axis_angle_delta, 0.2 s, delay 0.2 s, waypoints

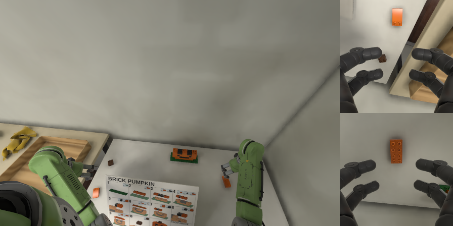R 465 -297 865, 0 1 -100, -19 98 1, 55, tips 19 -36 135, 18 35 135, -18 35 135, -18 -36 135. L 321 473 941, 15 5 -99, -32 95 0, 39, tips 19 28 130, 18 -27 131, -18 -28 131, -18 28 131. Base. Camera 115 9 1626, 72 9 -69, 13 -99 0

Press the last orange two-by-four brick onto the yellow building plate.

right position: 0.0 0.0 -1.0; rotation: -0.97 -0.26 0.01 0.2; gripper: 5.5; thumb: 0.0 0.0 0.0; index: 0.0 0.0 0.0; middle: 0.0 0.0 0.0; ring: 0.0 0.1 0.0
left position: 0.0 0.0 -1.0; rotation: -0.34 0.33 -0.88 0.5; gripper: 3.9; thumb: 0.0 0.0 0.0; index: 0.0 0.0 0.0; middle: 0.0 0.0 0.0; ring: 0.0 0.0 0.0
base: 0.0 0.0 0.0
